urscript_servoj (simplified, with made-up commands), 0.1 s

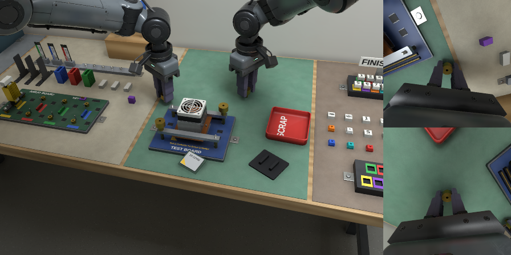R joints 29 6 -45 44 -44 -53 20, 459 -102 26, 0 0 -100, -84 54 0, 23. L joints 12 11 -35 66 -39 -65 36, 389 117 26, 0 1 -100, 55 84 1, 23. Torso joints 775. Base. Camera -335 -205 608, 70 24 -67, 28 -96 -6
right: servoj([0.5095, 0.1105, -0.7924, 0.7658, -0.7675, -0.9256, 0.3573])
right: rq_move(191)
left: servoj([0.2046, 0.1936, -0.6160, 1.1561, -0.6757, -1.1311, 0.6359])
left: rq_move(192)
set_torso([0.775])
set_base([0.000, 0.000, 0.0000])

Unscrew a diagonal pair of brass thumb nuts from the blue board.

right: servoj([0.5102, 0.1114, -0.7934, 0.7646, -0.7675, -0.9209, 0.3528])
right: rq_move(151)
left: servoj([0.2047, 0.1939, -0.6172, 1.1558, -0.6731, -1.1294, 0.6365])
left: rq_move(151)
